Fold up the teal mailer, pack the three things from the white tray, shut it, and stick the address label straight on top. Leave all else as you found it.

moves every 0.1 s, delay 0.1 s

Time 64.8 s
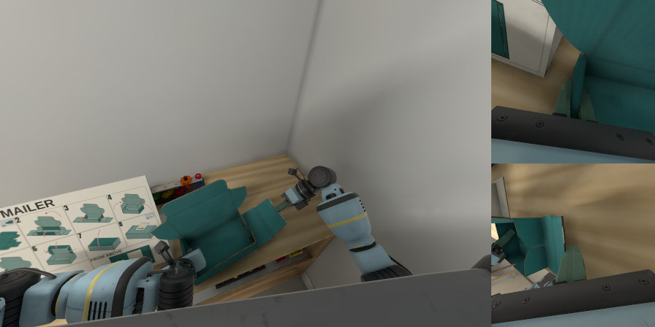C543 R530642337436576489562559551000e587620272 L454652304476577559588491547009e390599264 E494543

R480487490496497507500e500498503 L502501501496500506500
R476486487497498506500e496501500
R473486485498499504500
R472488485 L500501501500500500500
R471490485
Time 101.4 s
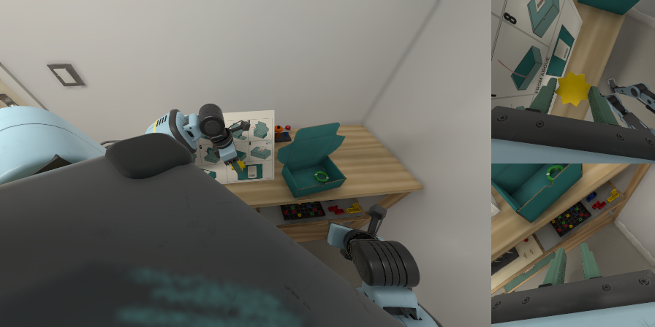C548 R573629301520579558595499469025e569627204 L500620354533594506522498402053e408589329 E540549

L568506497503503491500
L568506497502498496500
L568506498500494501500
L568506498499491506500
L567508500499490508500
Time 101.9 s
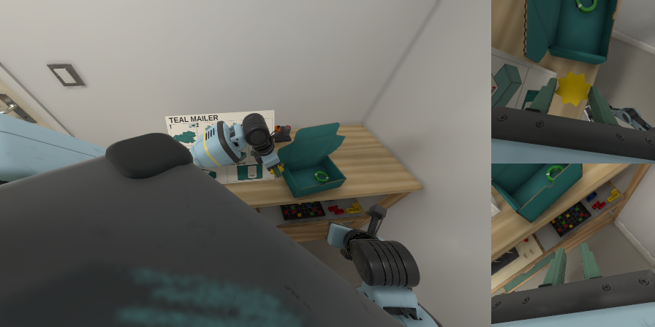C548 R573629301520579558595499469025e569627204 L532623353541591508523498403053e440602333 E540549

L562514509499492506500
L554521518500495503500
L534527517500498501500
L515529510
L503520505
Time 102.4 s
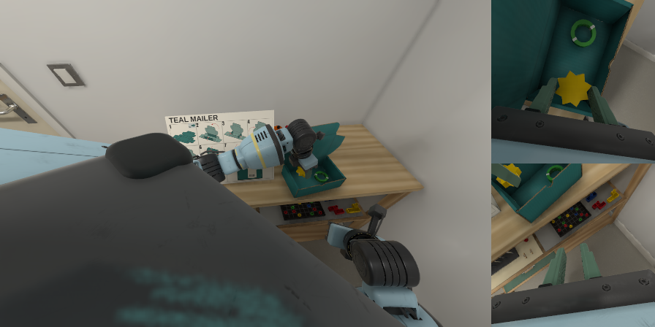C548 R573629301519579558595499469025e569627204 L562634359532594510534499406053e473600332 E540549

hold
hold
hold
L500510500
L499520500
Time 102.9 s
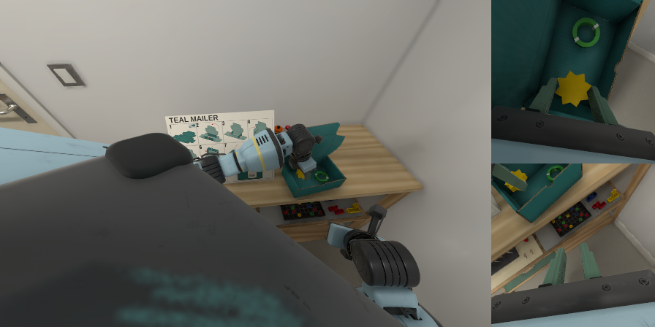C548 R573629301519579558595499469025e569627204 L562638359532594511534499406053e473601331 E540549

L499530500
L499533500
L499528500
L500518500500500500511
L500508500
